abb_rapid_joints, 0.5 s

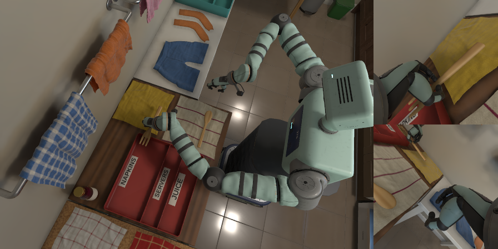R joints 85 74 -80 135 68 -84 111, 468 -173 112, 5 1 -100, 100 8 5, 15, tips 14 20 90, 14 59 92, 5 36 62. L joints 76 27 -47 57 60 -79 64, 708 109 61, 0 1 -100, -100 1 0, 4, tips 15 -26 91, 15 -49 91, 5 -37 54. Torso joints 202. Base. Camera 501 429 1024, 4 -38 -92, -95 -31 8
T_ROB_R: MoveAbsJ [84.9,73.6,-80.0,134.5,68.5,-83.9,111.2], vmax, fine, tool0;
T_ROB_R: g_MoveTo 15.0;
T_ROB_R: Set_thumb [14.4,20.1,90.4];
T_ROB_R: Set_index [14.3,59.0,91.7];
T_ROB_R: Set_middle [5.0,36.4,62.4];
T_ROB_L: MoveAbsJ [75.8,26.7,-47.4,57.4,60.1,-78.6,64.0], vmax, fine, tool0;
T_ROB_L: g_MoveTo 4.1;
T_ROB_L: Set_thumb [14.6,-26.1,90.7];
T_ROB_L: Set_index [15.3,-48.7,91.3];
T_ROB_L: Set_middle [5.5,-37.1,54.3];
Set_torso [202.0];
Set_base [0.0,0.0,0.0];

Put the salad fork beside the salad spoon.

T_ROB_R: MoveAbsJ [85.6,73.9,-80.8,134.7,72.8,-87.2,115.4], vmax, fine, tool0;
T_ROB_R: g_MoveTo 15.5;
T_ROB_R: Set_thumb [14.3,20.1,90.3];
T_ROB_R: Set_index [14.3,59.0,91.6];
T_ROB_R: Set_middle [5.0,36.4,62.5];
T_ROB_L: g_MoveTo 0.0;
T_ROB_L: Set_thumb [14.5,-29.4,89.2];
T_ROB_L: Set_index [16.2,-45.1,90.2];
T_ROB_L: Set_middle [5.4,-37.1,54.2];
Set_base [0.1,0.1,0.0];
